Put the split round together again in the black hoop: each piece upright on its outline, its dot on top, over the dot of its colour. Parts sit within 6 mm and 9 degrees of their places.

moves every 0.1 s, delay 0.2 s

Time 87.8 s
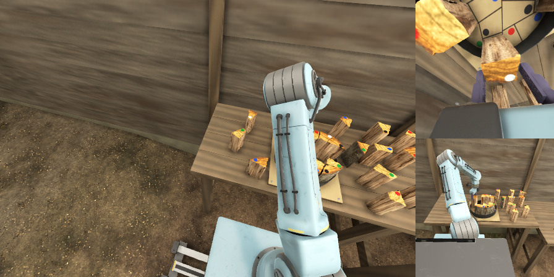C552 R601653378501600501437501422056e548561331

R461483505500485500485
R452490506500474500500
R452496506500465500500
R452499506500461500500
R452500506500460500500
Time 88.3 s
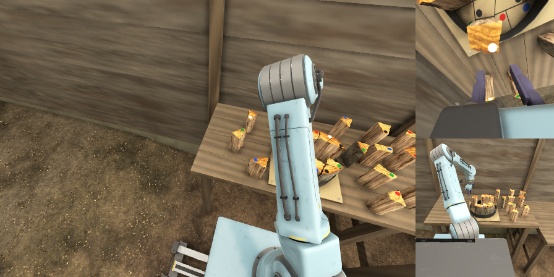C552 R587644380500600501456501410041e541554325

R453500506500460500500
R454501506499460500500
R454502505499463500500
R454503505500466500500
R462503505500477500500
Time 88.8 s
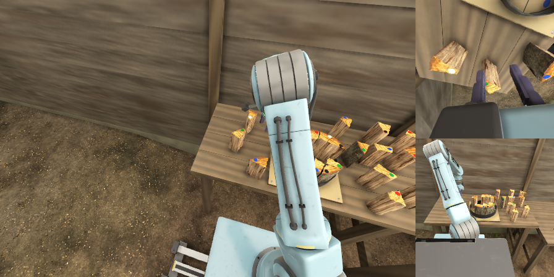C552 R561643384500600501530500405041e535549319

R469504504500487500500e486505500
R481505502500495500500e488505500
R489505501
R496503501
hold
